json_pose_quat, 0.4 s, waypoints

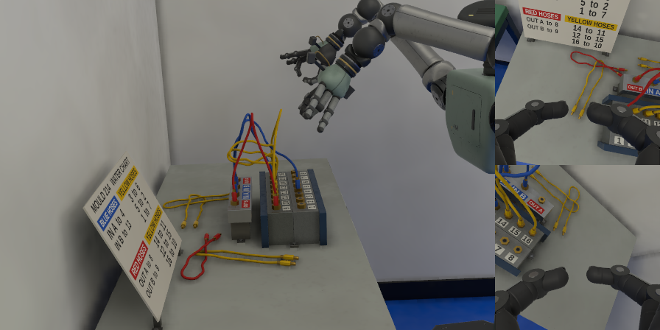R 572 -291 403, 71 -5 -71, 42 -77 48, 17, tips 0 -18 129, 23 103 129, 0 16 130, -23 103 129. L 674 258 403, 71 0 -71, 0 -100 1, 17, tips 0 18 129, 23 -103 129, 0 -16 131, -23 -101 131. Base. Camera 941 1656 726, -9 -95 -30, -99 11 -5
{"right": {"position": [0.572, -0.291, 0.403], "rotation": [0.151, 0.873, 0.301, 0.353], "gripper": 0.017, "thumb": [0.000, -0.018, 0.129], "index": [0.023, 0.103, 0.129], "middle": [0.000, 0.016, 0.130], "ring": [-0.023, 0.103, 0.129]}, "left": {"position": [0.674, 0.258, 0.403], "rotation": [0.002, 0.924, 0.003, 0.382], "gripper": 0.017, "thumb": [0.000, 0.018, 0.129], "index": [0.023, -0.103, 0.129], "middle": [0.000, -0.016, 0.131], "ring": [-0.023, -0.101, 0.131]}, "base": [0.000, 0.000, 0.000]}

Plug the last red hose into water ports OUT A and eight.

{"right": {"position": [0.574, -0.291, 0.402], "rotation": [0.151, 0.873, 0.302, 0.352], "thumb": [0.000, -0.019, 0.129], "index": [0.023, 0.102, 0.129], "ring": [-0.023, 0.102, 0.130]}, "left": {"position": [0.676, 0.258, 0.402], "rotation": [0.002, 0.924, 0.003, 0.381], "gripper": 0.018, "index": [0.023, -0.102, 0.130], "ring": [-0.023, -0.103, 0.128]}, "base": [0.098, 0.002, 0.126]}
